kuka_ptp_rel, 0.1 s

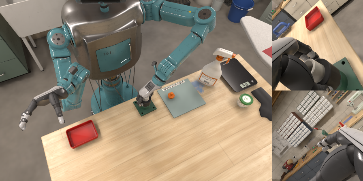R joints 48 15 -11 135 -54 -99 106, 495 -388 389, 94 -33 2, -33 -94 4, 96, tips 15 -12 123, 21 106 124, 4 106 125. L joints 115 33 -118 113 100 -30 -7, 429 36 80, 0 0 -100, -18 98 0, 51, tips 15 -13 124, 22 -78 125, 3 -78 125. Torso joints 280. Base. Camera 834 -241 963, -46 25 -85, 47 88 1

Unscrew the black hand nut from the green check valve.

L: PTP_REL {A1 -0.71, A2 0.10, A3 0.85, A4 -0.59, A5 1.53, A6 -0.90, A7 -2.76}
L: GRIP(42.4)
L: SET_thumb({thumb_x -1.0, thumb_y 14.1, thumb_z 2.0})
L: SET_index({index_x 1.0, index_y -9.0, index_z 1.0})
L: SET_middle({middle_x 0.0, middle_y -5.0, middle_z 1.0})
